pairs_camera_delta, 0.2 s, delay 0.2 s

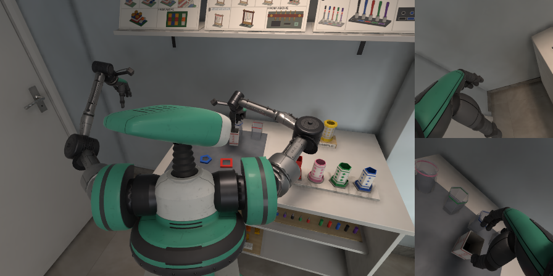R 140 -68 1202, 5 81 58, 22 -58 79, 58, tips 15 10 124, 24 84 125, 6 84 125, -10 40 66, -22 39 59. L -398 -186 1130, 5 81 59, 1 59 -81, 96, tips 15 12 123, 21 -106 124, 4 -106 125, -13 -107 122, -28 -104 102. Base. Camera 784, -5 -81 -59

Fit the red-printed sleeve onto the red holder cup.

R: position x=+0 y=+14 z=+7 rotation rx=+0.2 ry=-0.1 rz=+0.0 grip=+1 thumb thumb_x=+0 thumb_y=+0 thumb_z=+0 index index_x=+0 index_y=+0 index_z=+0 middle middle_x=+0 middle_y=+0 middle_z=+0 ring ring_x=+0 ring_y=+0 ring_z=+0 little little_x=+0 little_y=+0 little_z=+0 | L: position x=+0 y=+0 z=+0 | base forward=+0 left=+0 turn_left=+0.0
